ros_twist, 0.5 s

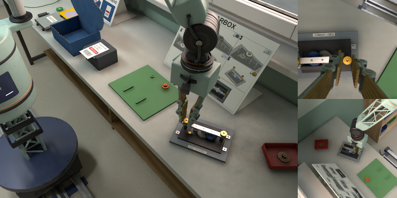R 704 459 78, 0 0 -100, -97 -26 0, 20. Camera 1051 0 757, -53 44 -72, 64 77 0

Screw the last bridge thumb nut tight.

twist: {linear: {x: 0.000, y: -0.001, z: 0.000}, angular: {x: 0.01, y: -0.01, z: -0.51}}
gripper: {position: 0.000}
